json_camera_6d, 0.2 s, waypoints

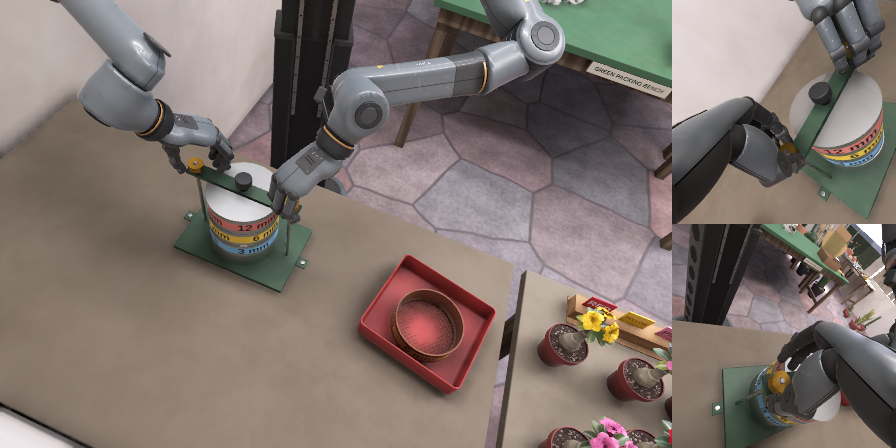R -257 -116 818, -15 56 81, 86 -34 39, 46, tips 17 15 123, 26 78 125, 6 78 125, -15 78 121. L -79 -39 798, -15 56 82, 77 -45 45, 15, tips 28 -31 122, 25 -65 125, 6 -60 124, -14 -59 121. Base. Camera 1639, 14 -56 -82
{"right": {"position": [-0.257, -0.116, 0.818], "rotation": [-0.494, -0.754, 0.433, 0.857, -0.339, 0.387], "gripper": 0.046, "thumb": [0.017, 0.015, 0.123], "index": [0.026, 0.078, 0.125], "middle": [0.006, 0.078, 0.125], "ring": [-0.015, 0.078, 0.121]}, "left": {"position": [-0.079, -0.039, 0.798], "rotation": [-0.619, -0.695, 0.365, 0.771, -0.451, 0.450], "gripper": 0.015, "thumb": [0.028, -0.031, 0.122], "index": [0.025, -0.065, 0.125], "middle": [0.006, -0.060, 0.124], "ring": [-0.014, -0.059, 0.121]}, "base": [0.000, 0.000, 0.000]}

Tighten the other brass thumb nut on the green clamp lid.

{"right": {"position": [-0.260, -0.117, 0.820], "rotation": [-0.494, -0.754, 0.434, 0.858, -0.339, 0.387], "gripper": 0.024, "thumb": [0.017, 0.027, 0.123], "index": [0.025, 0.066, 0.125], "middle": [0.006, 0.065, 0.125], "ring": [-0.014, 0.065, 0.121]}, "left": {"position": [-0.080, -0.043, 0.794], "rotation": [-0.592, -0.711, 0.379, 0.792, -0.427, 0.437], "gripper": 0.013, "thumb": [0.028, -0.030, 0.122], "index": [0.025, -0.065, 0.125], "middle": [0.006, -0.061, 0.124], "ring": [-0.014, -0.059, 0.121]}, "base": [0.000, 0.000, 0.000]}
